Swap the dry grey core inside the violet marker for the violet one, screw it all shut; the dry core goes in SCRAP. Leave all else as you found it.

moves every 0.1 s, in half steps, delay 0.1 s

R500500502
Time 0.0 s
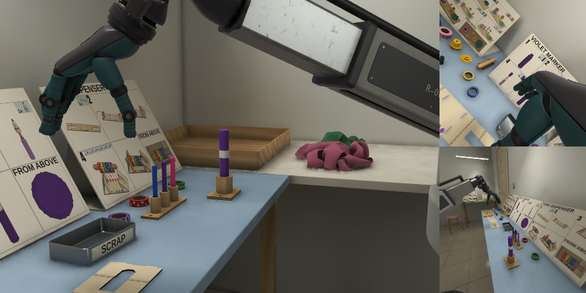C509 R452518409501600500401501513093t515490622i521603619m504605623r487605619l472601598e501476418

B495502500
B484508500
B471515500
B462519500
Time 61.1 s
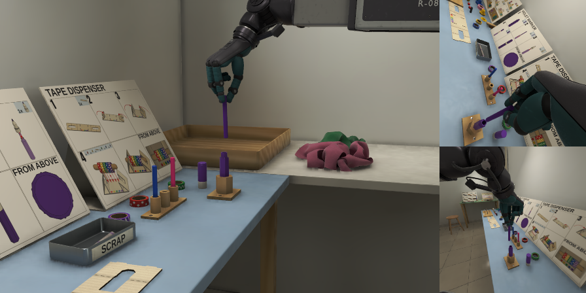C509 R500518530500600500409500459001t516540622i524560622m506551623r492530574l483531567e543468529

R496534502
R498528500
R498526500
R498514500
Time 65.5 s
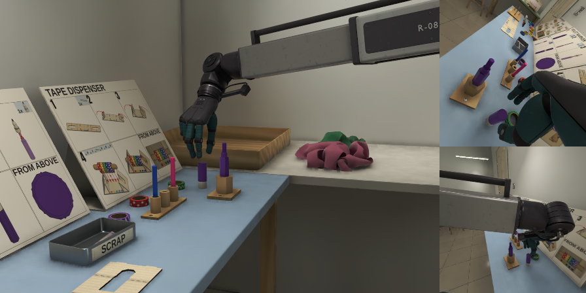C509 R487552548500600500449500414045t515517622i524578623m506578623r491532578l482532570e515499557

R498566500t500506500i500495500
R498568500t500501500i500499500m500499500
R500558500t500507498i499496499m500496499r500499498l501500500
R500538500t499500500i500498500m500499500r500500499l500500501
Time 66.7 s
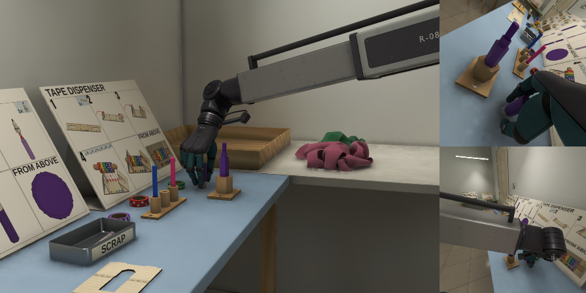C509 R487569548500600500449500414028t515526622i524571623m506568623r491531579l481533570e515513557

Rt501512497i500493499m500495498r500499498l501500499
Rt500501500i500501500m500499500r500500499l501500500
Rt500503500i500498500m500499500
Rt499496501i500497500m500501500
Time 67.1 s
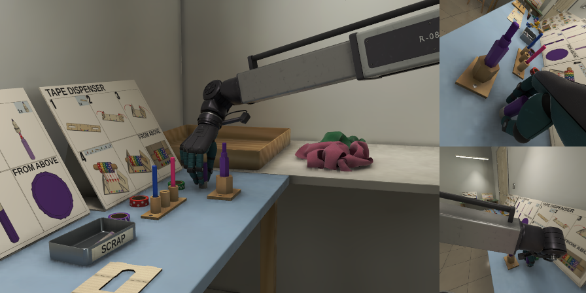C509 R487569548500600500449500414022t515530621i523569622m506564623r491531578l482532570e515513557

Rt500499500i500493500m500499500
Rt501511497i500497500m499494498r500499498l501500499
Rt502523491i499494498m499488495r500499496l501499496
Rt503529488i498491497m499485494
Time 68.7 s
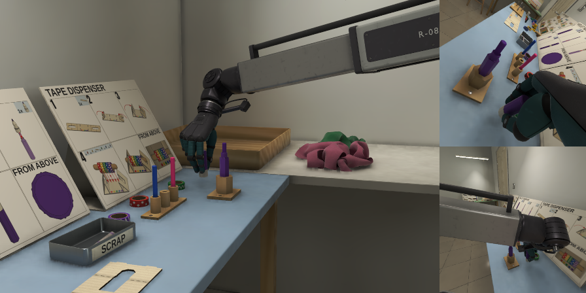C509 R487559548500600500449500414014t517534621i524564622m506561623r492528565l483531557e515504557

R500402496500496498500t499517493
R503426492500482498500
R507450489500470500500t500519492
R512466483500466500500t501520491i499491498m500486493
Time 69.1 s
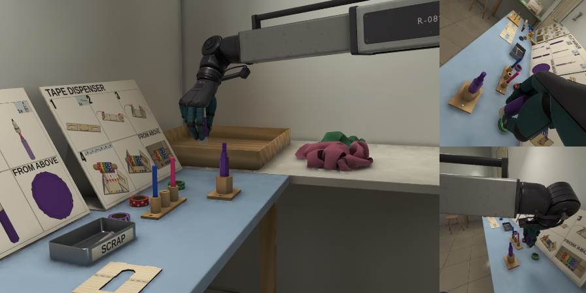C509 R487538547500600500457500410014t516534621i523565622m505561623r492528565l483532556e514485556

R516472475500464498500t501522491m500485493
R521480470498464498500t501522490i499490497
R523488468498464500500
R523494466500464500500t500521491i499491498
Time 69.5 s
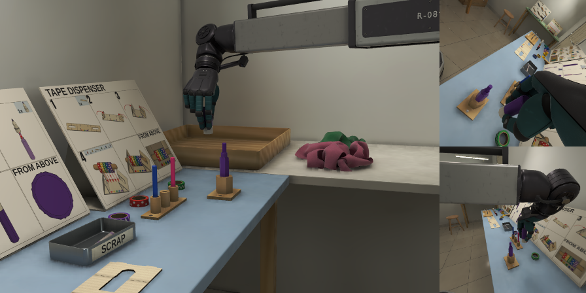C509 R491533541500600500481500402014t516534621i523564622m506561623r492528565l483532556e512481552

R523498466500464498500
R525500466500464498500
R523502466500464498500
R521508470500464500500t500519492i499493498m500486494
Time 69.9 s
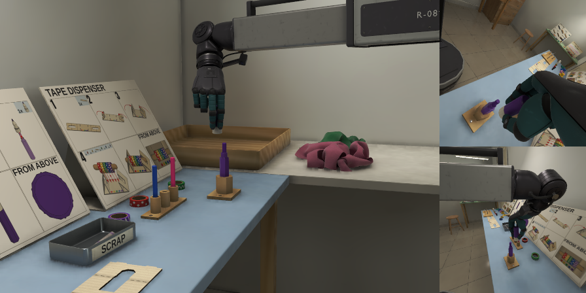C509 R497532534499600501508501400014t515534621i523564622m506561623r492528565l483532556e510480544

R516516477500466500500t500518493i499494498m500487494
R509512487500480500500t500517493
Rt499516494m499487494
R500500500500500498500t500517493
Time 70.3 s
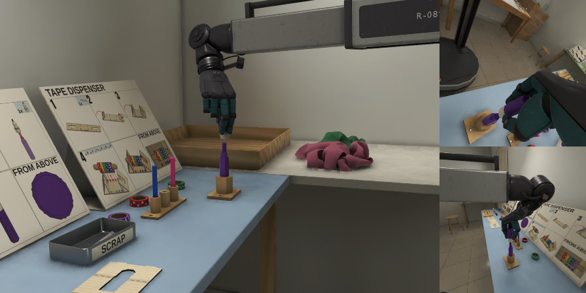C509 R500534530498600501527501404014t515534621i523564622m506561623r492528565l483532556e509482540

Rt500519492i499493498m499486493
R498502500500498500500t501521491i499492498m500485493
R496514498502486502500t501524489i499489497m500483492
R495526493504476502500t501525489m499482492
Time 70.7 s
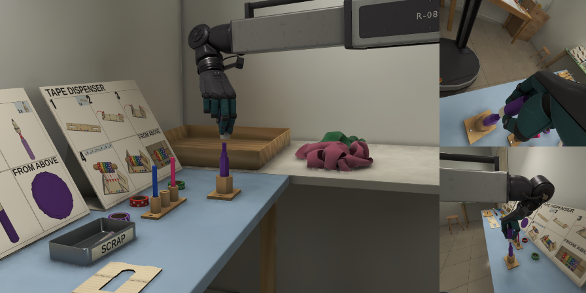C509 R500535530499600501529501404014t515534621i524564622m506561623r492528565l483532556e508483540

R494532495504472502500
R498532498502472500500i498491498
R498528498500482500500t502522490m502487493
R498522500500492500500t501519492m503489494
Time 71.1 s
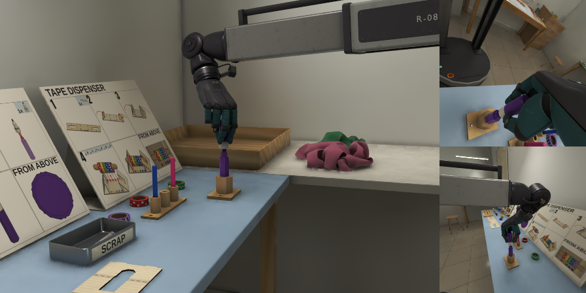C509 R499541529497600502545503411011t514535621i524564622m502557622r492528565l483532556e505487537

R500520500t501516494i498491498m503490495
R500522502500508498500t500513495i498493498m502490495
R500520502496548496500t500512496m501491496
R500514504494588495500t502511496i498492498m500495498
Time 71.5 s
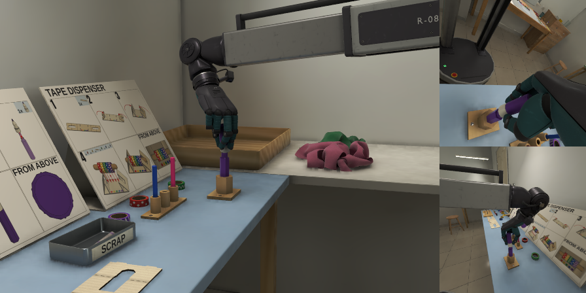C509 R499545529498600502544503410009t512536620i524565622m506554620r492528565l483532556e506491538

R504504504496610500500t504511497i498490498m500500501
R504504504498614502500t506512497i498489498m500500501
R506504503500612502500
R506504503500612502500t507510497i499494498
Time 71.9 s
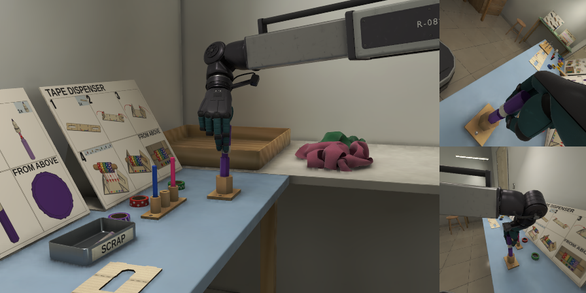C509 R499545529500600500468501405007t511537620i523565623m506553620r492528565l483532556e526491540

R506504501500612502500t507506499i499496499m500502501
R506504499500610502500t508503499i500497499m500503501
R504504498500610502500t507501500i500498500m500504502r500501499l501500502
R502504496500610502500t506500501i500498500m500504502r500501500l501499503
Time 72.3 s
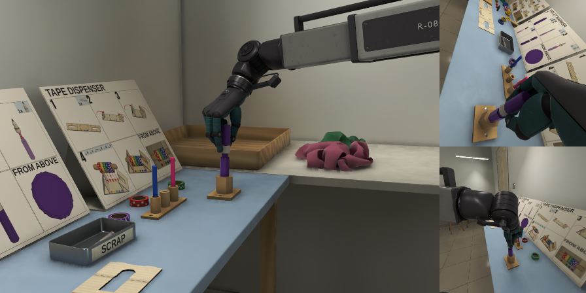C509 R500545530501600500410501457009t512537620i524567623m506555621r492528565l483532556e543491527

R501502494502608502500t505500501i499498500r500501502l501499505
R501500494502608502500t503500501r500501503l500500505
R498498496502604502500t502500500i500498500r499500503l500500505
R496498496502600502500i500499499m500501500r499500503l500501505
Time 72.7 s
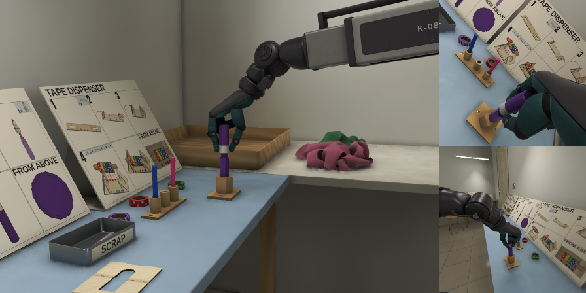C509 R501546530501600499406502534013t515534622i523568623m506558623r492530569l483531560e547491508

R494500495502600502500t501500499r500500503l500501505
R496500498502602502500r500501502
R496498500504606500500t501502499i499496499r500501501l500500503
R494498499502608500500t501507498i499492499m500497499r500500499
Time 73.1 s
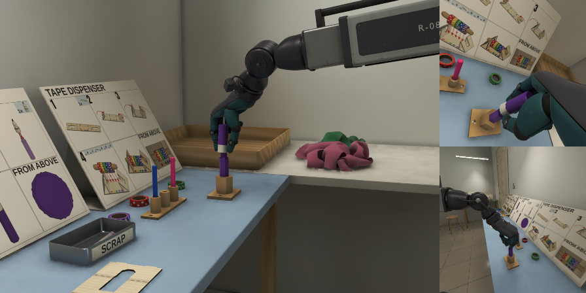C509 R501546529500600498453502588015t515533621i523568622m506559623r492530573l483532565e537491495

R494498499502610500500t502514495i499490498m500492496r500499497l501500499
R496500502502610498500t503523490i499486497m499488494r500499496l501500497
R496500502500610498500t503521492i499487497m500491496r500499496l501500496
R496500502500608500500t503517493i498487497m500498499r500499496l501500496
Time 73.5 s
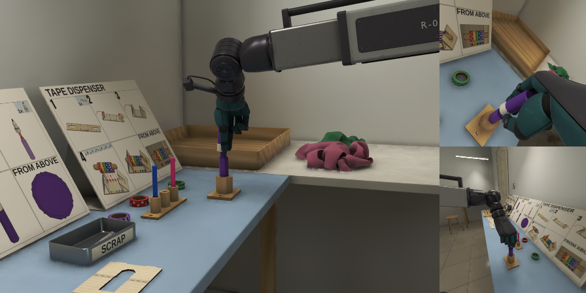C509 R500546529499600499521501598009t515535621i524566623m506553620r492530572l483531564e521491492

R496498504500608498500t504514494i498491498m501502501r500499496l501500496
R495500506500608498500t504510496i498494498m500504502r500499496l501500496
R495500506500610502500t504506498i499495499m500505502r500500496
R497500506499608506500t503503499i499496499m500505502
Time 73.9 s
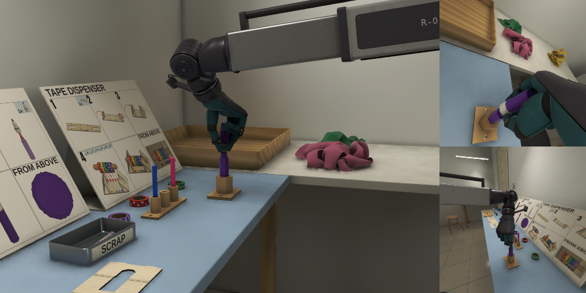C509 R500545529499600501589501546009t514536621i524567623m506554621r492528567l483531558e499492505

R499500506500578504500l500500501
R500498504498534502500t503503499l500500502
Rt503505499i499494499m500501501l500500503
R502500504500502500500t504507498i499493499m500498500l501500501
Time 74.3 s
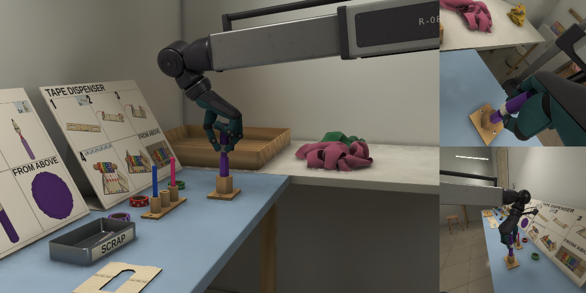C509 R499545529497600501600503503013t515534621i524567623m506557622r492529565l483531558e496491513

Rt504509497i499492498m500497499r500501498l501500500
Rt504509497i499494499m500499499
Rt504507498i499497499m500501500
Rr499500498
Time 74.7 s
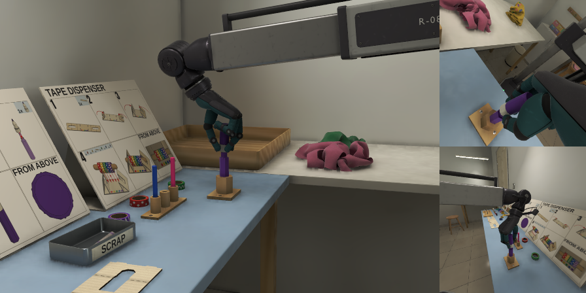C509 R500545529497600502600503503012t515534622i523565622m506556622r492529565l483531558e496491513

Ri499495499
Rt504508497i500494499m500499500
R498498502t504510497i500493499
R498498500l501500500
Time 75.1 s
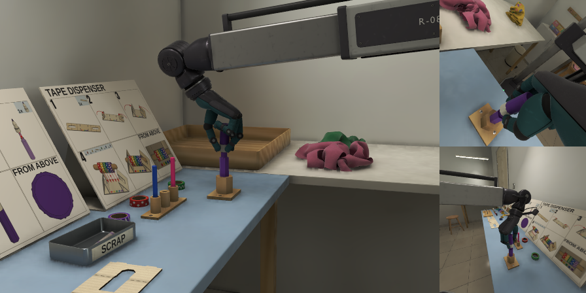C509 R500545529497600501600503503012t515534621i523566623m506556622r492529564l483531557e496491513

R498498498t504508497i499495499
Rt503506498i499497499m500501500
R500502500t502504499r500500499l501500502
R500504500t501503499i500497500m501502501r500500501l501500503
